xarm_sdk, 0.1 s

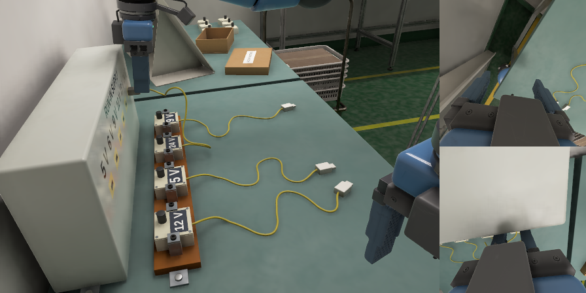R 583 -403 125, 12 -5 -99, -34 -94 0, 31. L 517 154 102, 0 0 -100, 0 -100 0, 94. Base. Camera 742 222 365, -38 -75 -54, -87 49 -7
right.set_servo_cartesian([583.2, -403.5, 124.7, 180.0, -7.6, -20.1])
right.set_gripper_position(277)
left.set_servo_cartesian([516.8, 154.5, 101.5, -180.0, 0.0, 0.0])
left.set_gripper_position(850)
base.move(0.0, 0.0, 0.0)

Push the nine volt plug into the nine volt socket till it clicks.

right.set_servo_cartesian([557.4, -395.0, 129.7, 179.9, -6.8, -24.9])
left.set_servo_cartesian([516.5, 154.6, 101.7, -180.0, 0.0, 0.0])
base.move(-0.2, 0.0, 0.0)
